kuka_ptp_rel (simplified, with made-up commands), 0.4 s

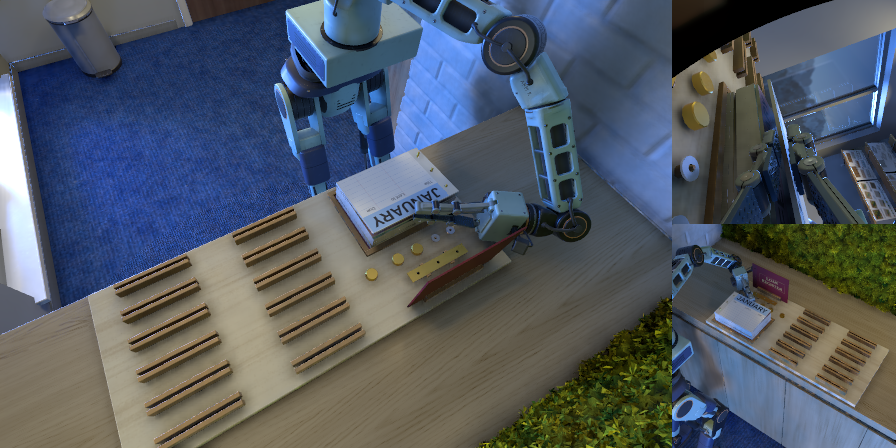R joints -22 88 -22 50 -36 113 52, 492 -98 90, -55 -83 0, -7 4 100, 10. Torso joints 389. Base. Camera 716 -445 687, -41 26 -87, 49 87 3

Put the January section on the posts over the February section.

PTP_REL {A1 -2.70, A2 -3.79, A3 0.31, A4 5.64, A5 -1.47, A6 -5.91, A7 1.29}
